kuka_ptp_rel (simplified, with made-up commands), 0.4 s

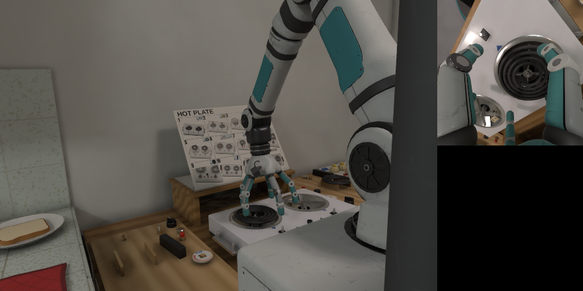R joints 12 25 114 -5 47 4, 503 -109 115, -11 -5 -99, 97 -21 -10, 150, tips 0 -82 147, 78 -25 147, 49 70 147, -48 66 147, -78 -25 147. Torso joints 693. Base. Camera -157 409 446, 86 -47 -18, -49 -87 -5

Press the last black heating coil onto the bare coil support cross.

PTP_REL {A1 2.28, A2 -5.53, A3 4.26, A4 5.48, A5 -4.80, A6 -6.44}
GRIP(156.6)
SET_thumb({thumb_x 0.0, thumb_y -2.0, thumb_z 0.0})
SET_index({index_x 1.0, index_y -1.0, index_z 0.0})
SET_middle({middle_x -0.4, middle_y -3.8, middle_z 0.7})
SET_ring({ring_x -1.0, ring_y 1.0, ring_z 0.0})
SET_little({little_x -2.0, little_y 0.0, little_z 0.0})
SET_base({forward 0.3, left -0.1, turn_left 0.00})
